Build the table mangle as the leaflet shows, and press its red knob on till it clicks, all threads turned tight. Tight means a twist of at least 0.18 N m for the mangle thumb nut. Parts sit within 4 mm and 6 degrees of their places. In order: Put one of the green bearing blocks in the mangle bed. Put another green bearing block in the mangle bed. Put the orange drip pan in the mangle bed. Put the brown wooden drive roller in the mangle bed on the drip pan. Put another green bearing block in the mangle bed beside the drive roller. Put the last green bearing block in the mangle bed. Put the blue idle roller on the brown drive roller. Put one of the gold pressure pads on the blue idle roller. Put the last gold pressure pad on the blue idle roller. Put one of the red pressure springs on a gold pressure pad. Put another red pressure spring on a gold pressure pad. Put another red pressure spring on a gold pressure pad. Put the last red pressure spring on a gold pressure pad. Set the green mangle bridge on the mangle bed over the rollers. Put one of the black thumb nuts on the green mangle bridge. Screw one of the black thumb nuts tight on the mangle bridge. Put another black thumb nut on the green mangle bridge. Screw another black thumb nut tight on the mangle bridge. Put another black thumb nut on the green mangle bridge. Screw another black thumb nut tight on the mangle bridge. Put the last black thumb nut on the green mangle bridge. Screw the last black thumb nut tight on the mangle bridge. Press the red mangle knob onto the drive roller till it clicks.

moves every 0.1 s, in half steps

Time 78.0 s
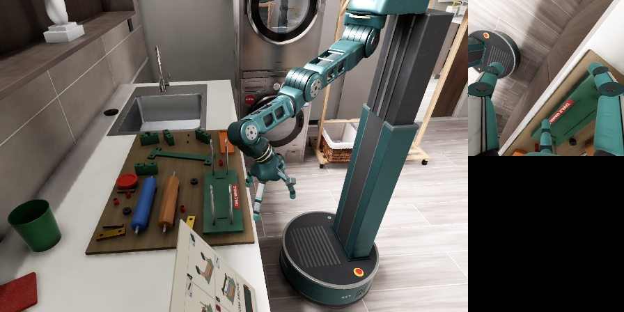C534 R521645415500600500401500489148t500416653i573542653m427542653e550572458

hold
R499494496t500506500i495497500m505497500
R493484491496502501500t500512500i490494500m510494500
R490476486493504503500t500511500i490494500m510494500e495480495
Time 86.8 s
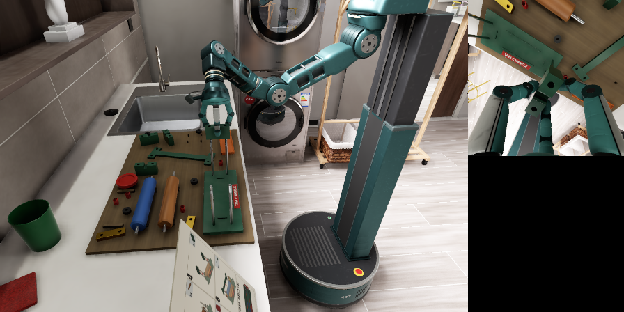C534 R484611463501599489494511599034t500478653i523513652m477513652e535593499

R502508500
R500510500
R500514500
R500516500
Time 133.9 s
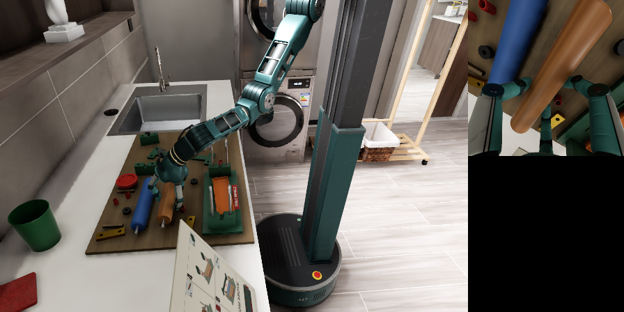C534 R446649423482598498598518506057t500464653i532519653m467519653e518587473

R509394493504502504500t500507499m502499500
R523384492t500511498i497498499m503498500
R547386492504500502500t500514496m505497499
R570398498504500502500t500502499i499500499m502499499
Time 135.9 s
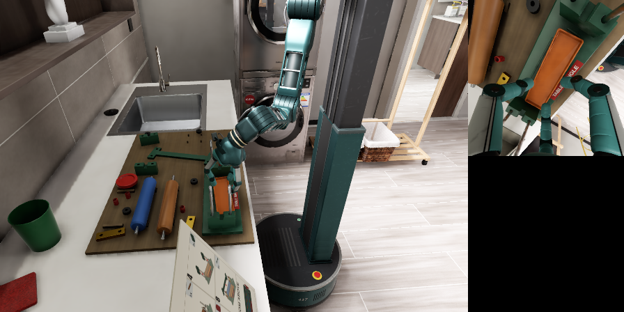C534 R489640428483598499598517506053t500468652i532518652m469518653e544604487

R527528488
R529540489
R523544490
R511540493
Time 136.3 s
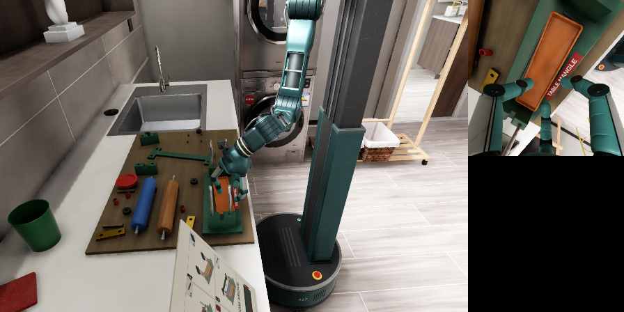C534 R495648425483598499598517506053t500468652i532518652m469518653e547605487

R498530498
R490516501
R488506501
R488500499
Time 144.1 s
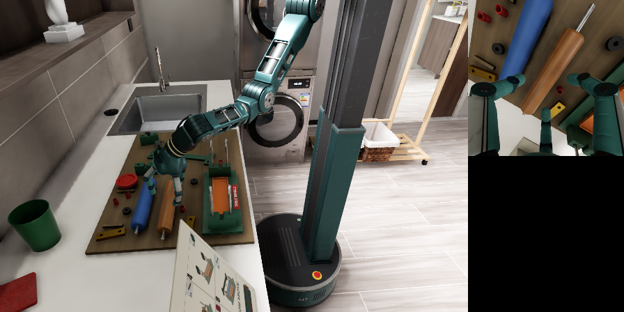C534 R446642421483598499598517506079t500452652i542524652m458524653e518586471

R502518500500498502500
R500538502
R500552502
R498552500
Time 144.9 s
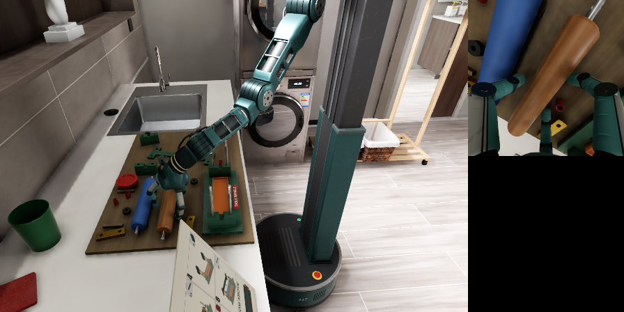C534 R446656421482598499598518507079t500452652i542524652m458524653e516584470

hold
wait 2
Rt500511500i490494500m510494500
Rt500515500
hold
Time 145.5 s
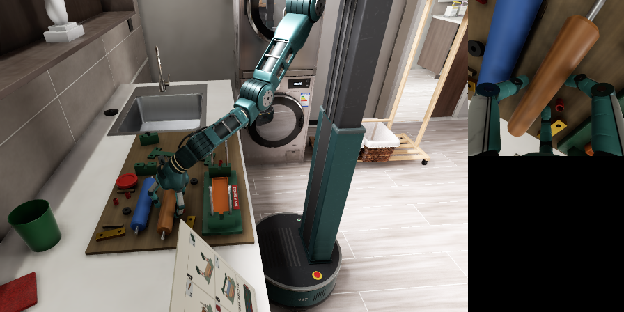C534 R446656421482598499598518507063t500461653i535520652m465520653e516584470

Rt500506500m503498500
Rt500509499i496498500m503498499
Rt500512498i494497500m505497499
Rt500515497i493496500m506496499
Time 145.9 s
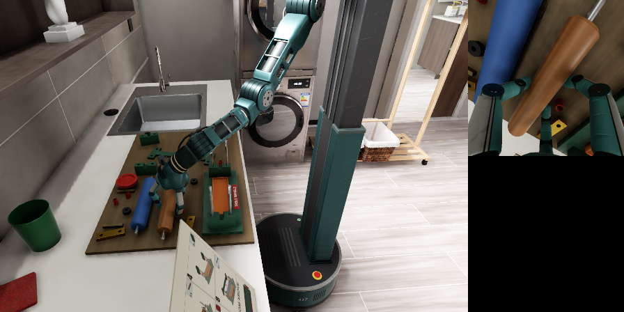C534 R446656421482598499598518507058t500464654i533519653m467519653e516584470

Rt500518495i492495499m507496498
Rt500519493i491495498m508495498
Rt500521492i490494497m509495498
hold
hold
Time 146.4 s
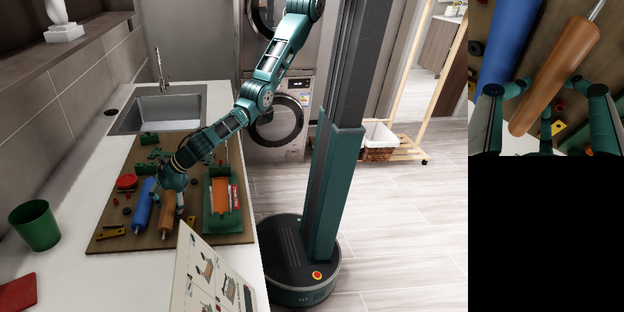C534 R446656421482598499598518507057t500465653i533519653m467519653e516584470

R500484500
R500466500
R500450498t500503499i499499499m502499500
R502448500t500504498i498499498m503498499
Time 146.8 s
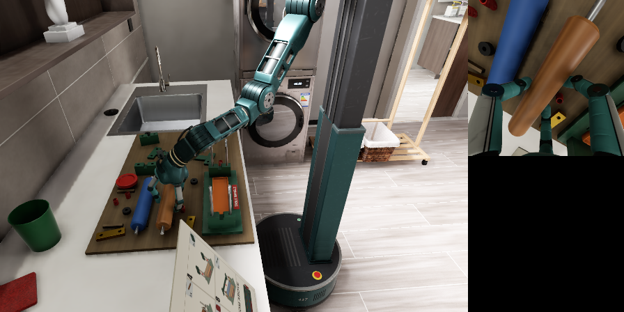C534 R446650421482598499598518507059t500464653i533519653m467519653e518586471

R502464500t500507498m504498499
Rt500511497i496498497m505497498
Rt500514496i495497498m506497498
R498496500t500517495i494497498m507496497
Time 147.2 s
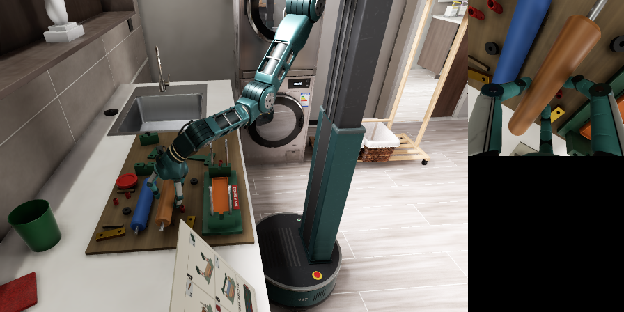C534 R446647421482598499598518507058t500464653i533519651m467519652e518587472

R498492500
R500476500
R502454500t500503500i499499502m501499501
R502430498t500506499i498499502m502499501
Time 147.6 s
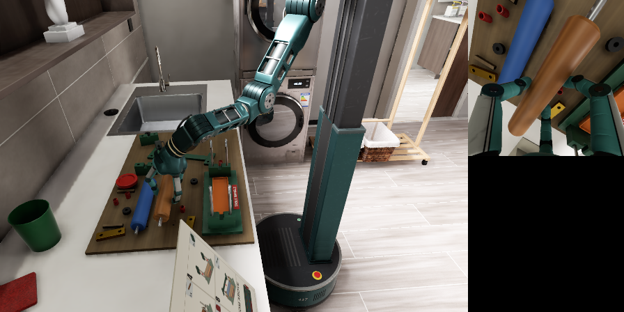C534 R446641421482598499598518507059t500463653i533519653m467519653e518587472

R504410496502502502500t500508498i496498502m503498501
R520392498502502504500t500512497i495497501m505497501
R546384502502500504500t500515495i494496499m506497499
R578392509t500518494i493496497m507496498
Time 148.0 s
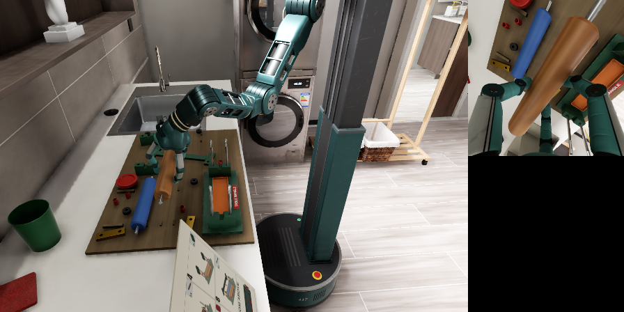C534 R452618421480598499598520506058t500464653i533519655m467519654e520587470

R603410517
R620438527498500498500
R627468536t500504499i498499497m502499497
R619514543496500496500t500506499m503498496
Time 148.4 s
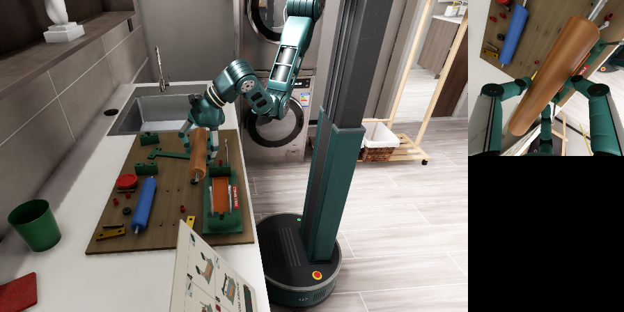C534 R477608426480598497598520506058t500464653i533519652m467519653e531594473

R599556541497500494500t500509497i497498496m503498495
R560592527t500513496i496498497m505497496
R521612512t500515495i495497499m505497499
R502608502t500517495i494496501m506496502
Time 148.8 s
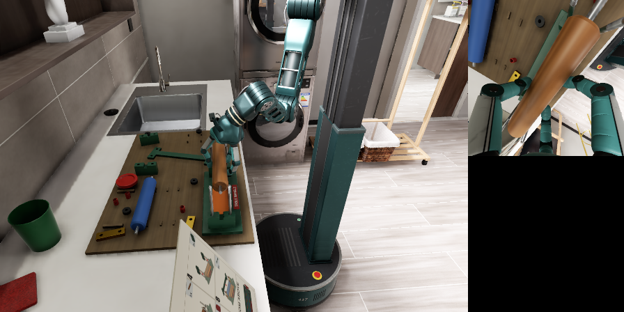C534 R488628431482598496598518506058t500464653i533519651m467519650e542603485

R498590500
R500562500
R502540500
R502518502
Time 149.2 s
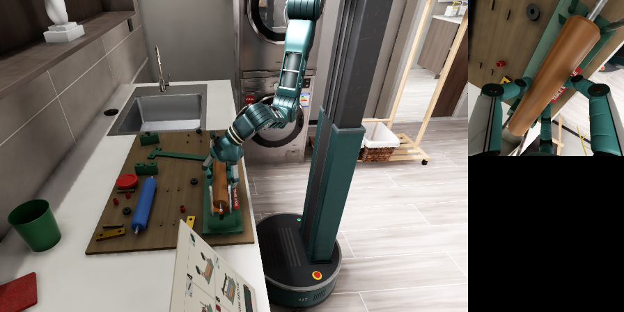C534 R488641431483598497598517506058t500465653i533519653m467519653e545605490

hold
hold
hold
R500502498
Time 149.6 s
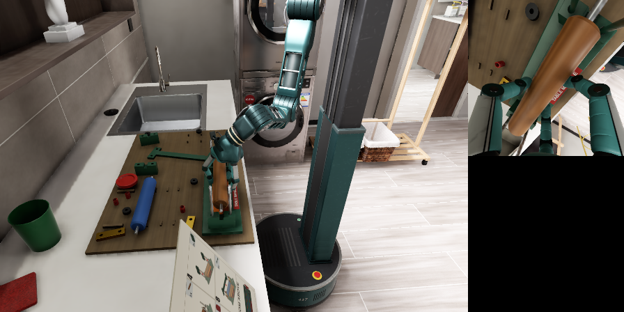C534 R488641431483598496598518506057t500465653i533519653m467519653e545605490

R500506498
R502514500
R502518502
R502518502
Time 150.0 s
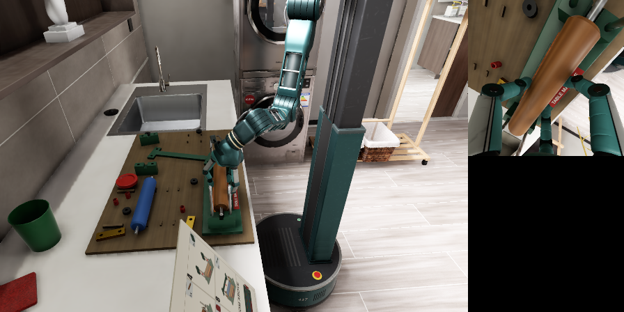C534 R488645431483598496598518506057t500465653i533519653m467519653e545606491

R500516500
R500514500
R500510500
R502506502
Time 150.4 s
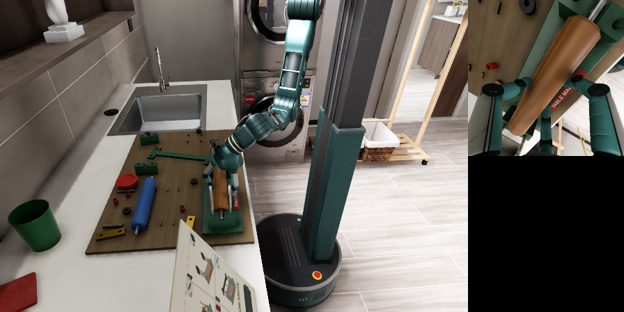C534 R488648431483598496598518506058t500465653i533519653m467519653e545606491

R502500502
hold
hold
R500500500t500502500i499500500m501499500
Rt500501500m501500500
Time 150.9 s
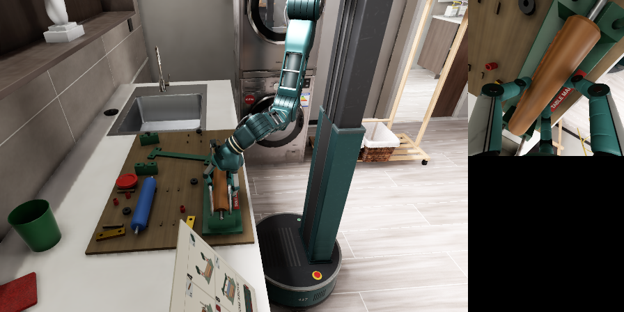C534 R488648431482598496598518506059t500463653i533519653m467519653e546606492

Rt500500499i501500500m499500500
Rt500500499i501501500m499501500
Rt500499500i502501500m498501500
Rt500499500i503501500m497501500
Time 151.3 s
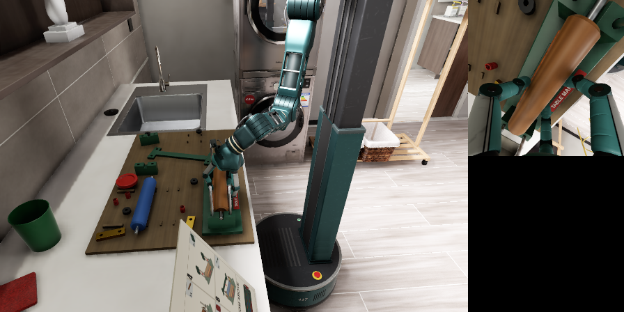C534 R488648431482598496598518506062t500461653i535520653m465520653e546606492

Rt500494500i505503500m495503500
Rt500493499i506504499m494503499
Rt500495499i503502499m497502499
Rt500499500i501500500
R500498500m501500500
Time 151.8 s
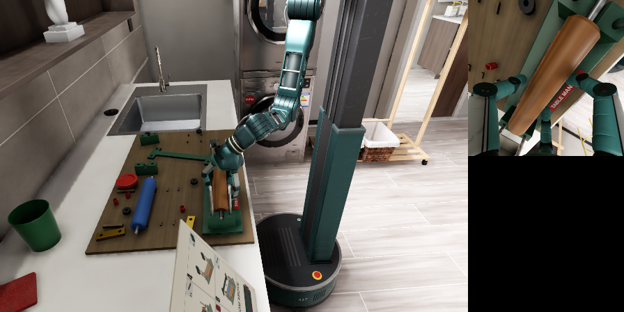C534 R488648431482598496598518506074t500455652i539523652m461523652e546606492

R500490500
R500478500
R500468500
R500466500
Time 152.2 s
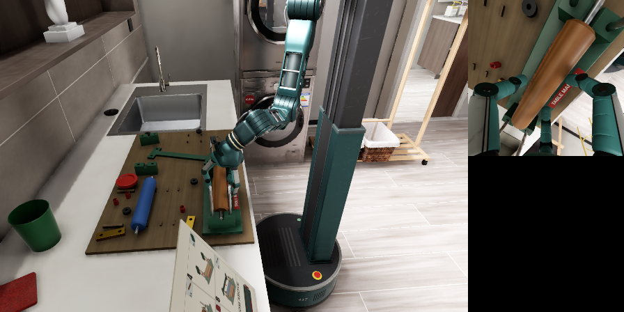C534 R488644431482598496598518506073t500455653i539523653m461522653e545606491

R500476500
hold
hold
hold
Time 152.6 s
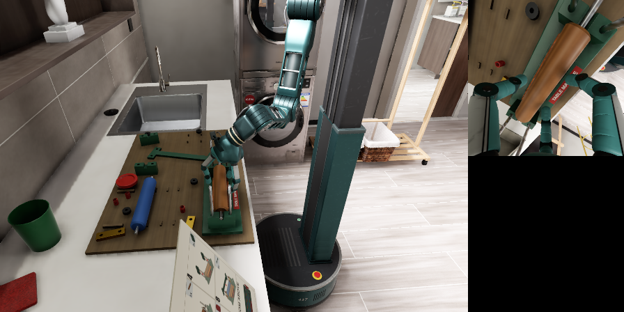C534 R488641431483598496598518506073t500455653i539523653m461522653e545605490

R492484499500502500500t500505500i495497500m505497500
R482468500500504500500i491495500m509495500
R457462504498506502500t500506500i495497500m505497500
R435468510496510504500t500506500i495497500m505497500
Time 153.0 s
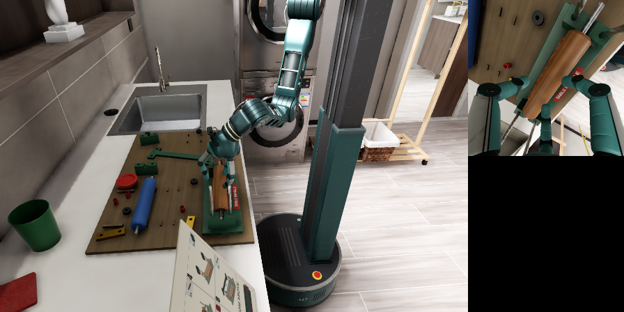C534 R483636431482598496598518503060t500461653i533519653m467519653e542604488

R408474518494514503500t500506498i494497498m506497498
R391482528492518503500t500515495i481489493m519489493
R382490540491520505500t500501500i499500500m500500501
R379496547491520505500i505503502m495503502
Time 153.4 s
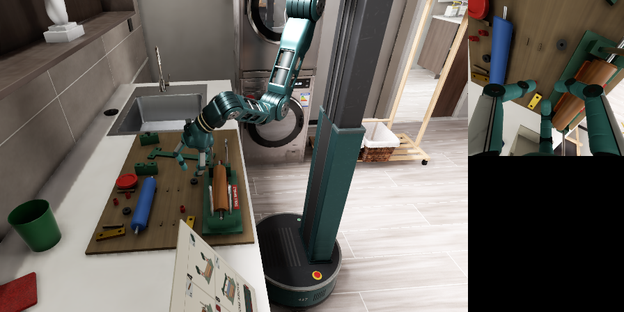C534 R461632437479598493597520490035t500472650i521512649m479512650e532601486

R382500558489520507500
R386504564489520507500
R391510573489520507500
R397512577491520507500
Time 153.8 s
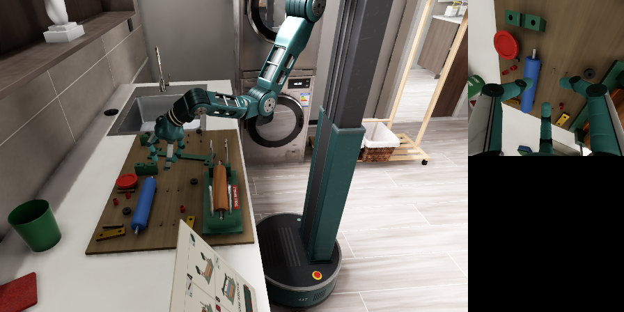C534 R437632450474596489594523474051t500466652i530517652m471517652e520597489

R406516582491518507500
R418518581490516505500
R435522572491514505500
R450522560493512505500
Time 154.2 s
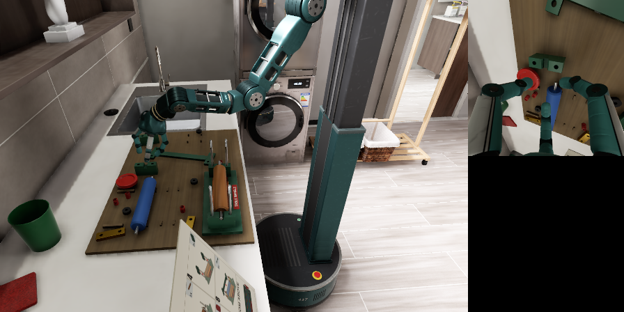C534 R419636467469594486589523461052t500466652i530517652m470517652e512594494

R468524541496508504500
R482522526498506502500
R493514511
hold
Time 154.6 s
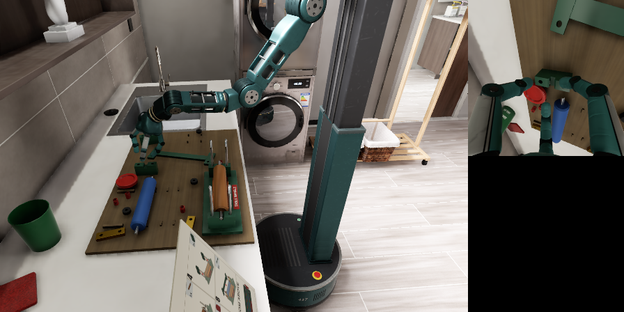C534 R414641473467593486587524457052t500466652i530517652m470517652e510593497

hold
hold
R500518498
R500538498498500500500
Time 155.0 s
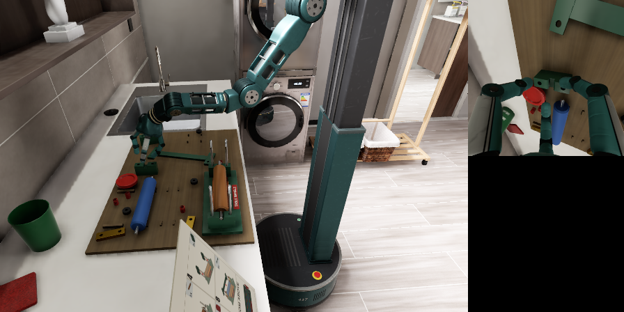C534 R414643473467593486587524457052t500466652i530517652m470517652e510593497

R498552496
R498554498
R500546498
R500532500
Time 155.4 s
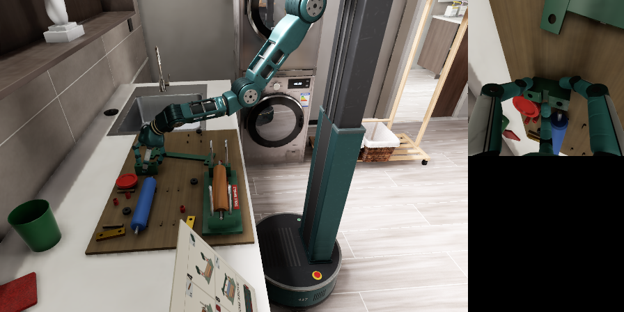C534 R414654472467593485587524457052t500466652i530517652m470517652e509592496

R500516500500500502500
hold
hold
hold
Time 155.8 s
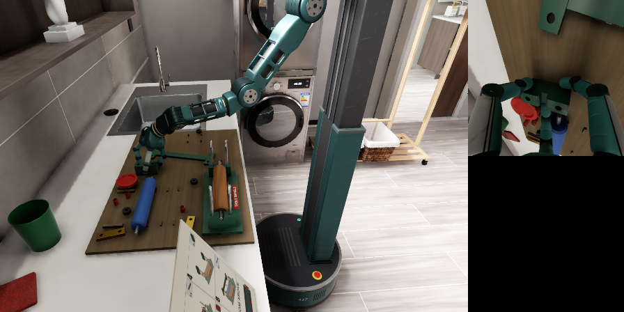C534 R413655472467593485587524457052t500466652i530517652m470517652e508592496

Rt500509500i492495500m512493500
hold
Rm510494500
Rm506496500
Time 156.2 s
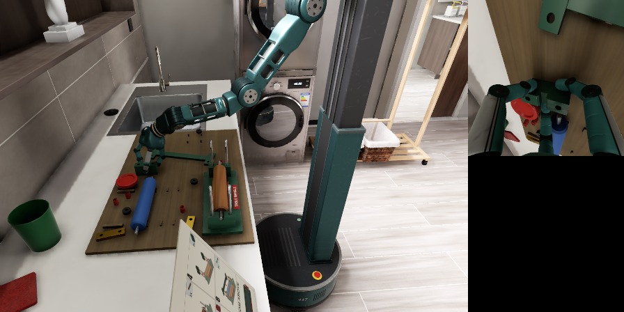C534 R413655472467593485587524457035t500473653i524514653m479512653e508592496

Rt500503500i497498500m510494498
Rt500504500i495497500m513493497
Rt500505499i494497499m515491494
Ri493496498m517490492
Rt500506497i492496496m518490490
Rt500507496i492495495
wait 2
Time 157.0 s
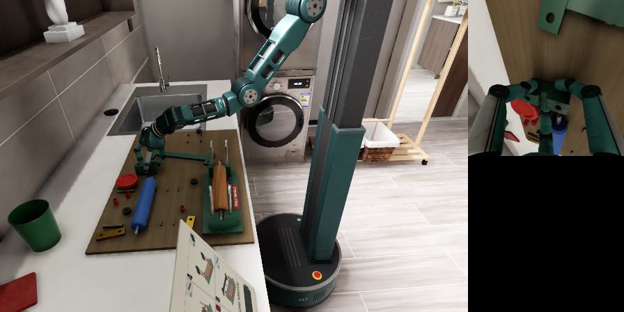C534 R414655472467593485587524457033t500474652i523513652m480511654e508592496

R500482500
R500460500
R498434498
R501418494504500502500
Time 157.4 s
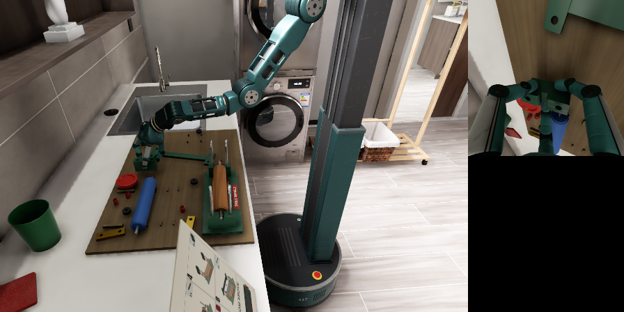C534 R413648472467593485587524457032t500475652i522513652m480511654e510593497

R514402483506500503500
R535394473508500503500
R559398465508500503500
R580408463508498503500
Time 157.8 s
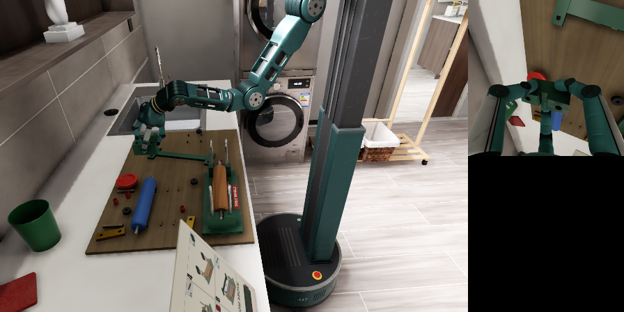C534 R420627468465593490586528458032t500475652i522513652m480511654e514594494

R597420467508498503500
R609430472
R616442478
R620452485
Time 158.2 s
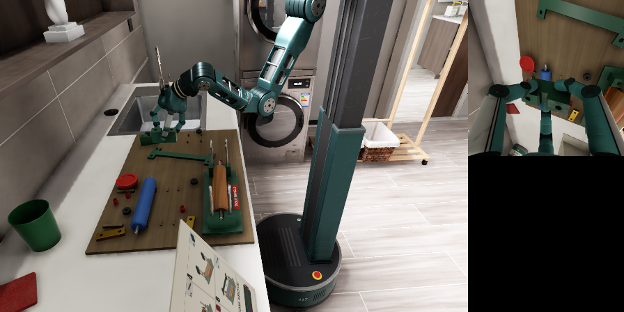C534 R442611461463593492586531460032t500475652i522513652m480511654e524599491

R623464493496502498500
R627472499494502495500
R622482507492502495500
R613492512492502495500
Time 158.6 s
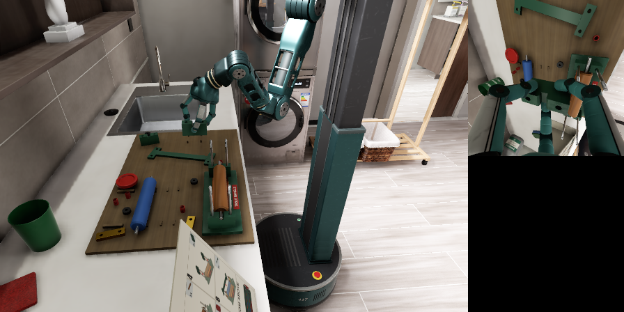C534 R468605461464593489586528458032t500475652i522513652m480511654e536604492

R593506516493502493500
R571516514495502493500
R539526510
R514528503
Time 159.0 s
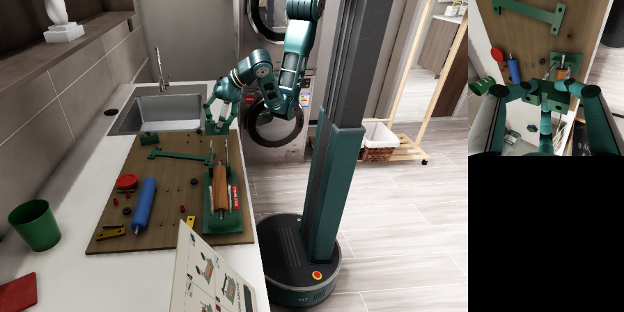C534 R484608463467593486586524456032t500475652i522513652m480511654e545608499

R500520500
hold
R500500500
hold
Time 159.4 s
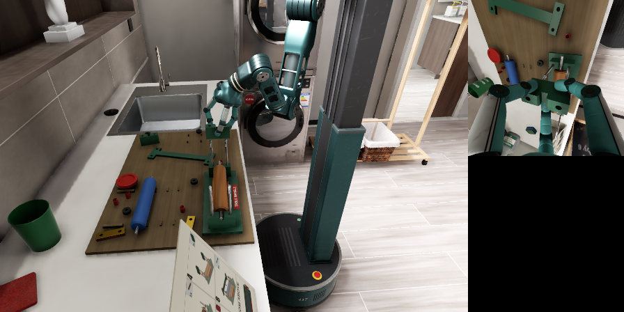C534 R484611463467593486586524456032t500475652i522513652m480511654e546608500

R502498500498500500500
R502502500
R500506498496498498500
R500510498
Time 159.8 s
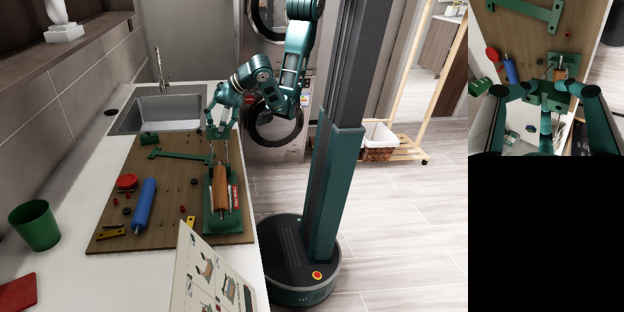C534 R484611463468593484587522456032t500475652i522513652m480511654e547608501

R500510500
R500512500
R500516500
R502524502
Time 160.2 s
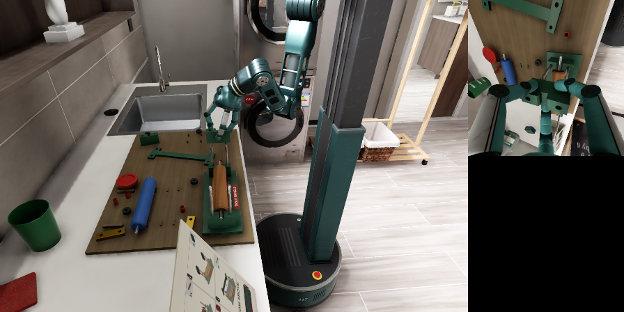C534 R484615463468593484587522456032t500475652i522513652m480511654e548609503

R502528502
R500530500
R500528500
R500516500
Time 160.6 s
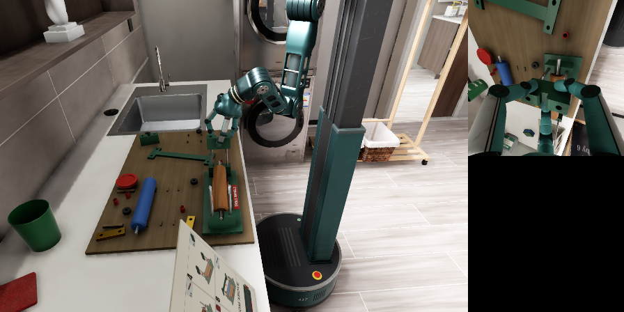C534 R484621463468593484587522456032t500475652i522512651m480512654e551609506

hold
hold
hold
R502514502
R502532502
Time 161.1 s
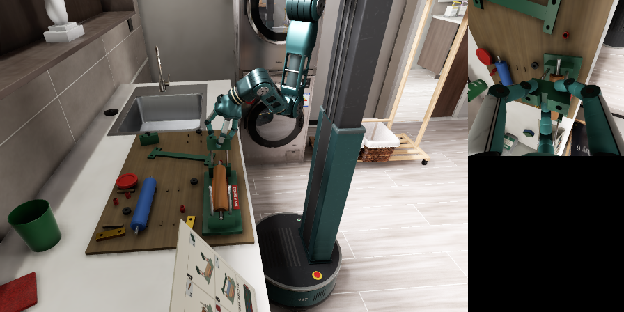C534 R484622463468593484587522456032t500475652i522512651m480512654e552610507

R502544500
R502548500
R500552502
R500550502
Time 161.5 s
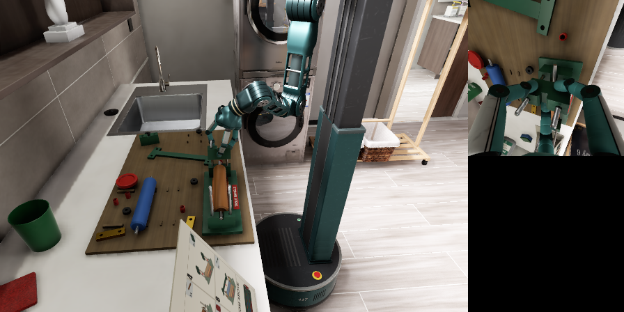C534 R484633463468593484587522456032t500475651i521512651m480512654e555610512

R502540500
R502530500
R502516502
hold
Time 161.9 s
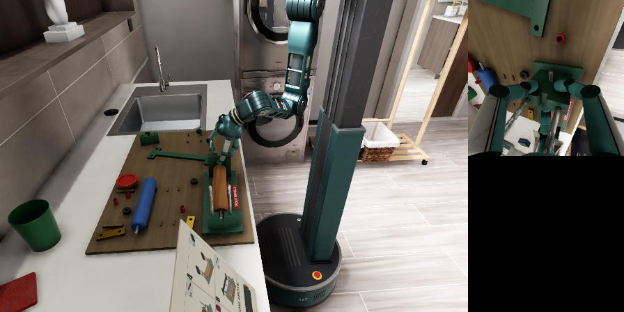C534 R484640463468593484587522456031t500476651i521512651m480512654e557610514

R500500500
hold
R500502500t500499501i501500501m503498499
Rm501499499
Rt500500499i501500500m499500500
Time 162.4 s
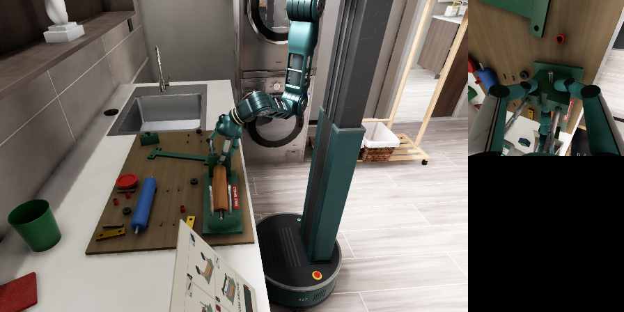C534 R484640463468593484587522456034t500474652i522513652m478513654e557610514

Rt500499499
Rt500498500i502501500m499500500
Rt500497500m498501500
Rt500495500i505503500m495503499
Rt500495500i506503500m492505499
R500500500t500497501
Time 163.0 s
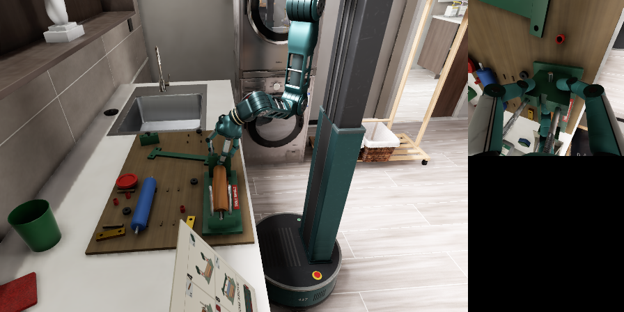C534 R484640463468593484587522456043t500469651i526515652m476514652e557610514

Rt500500501i501500501m493504500
R500496500m499501500
R500478500m502499500
R500454500
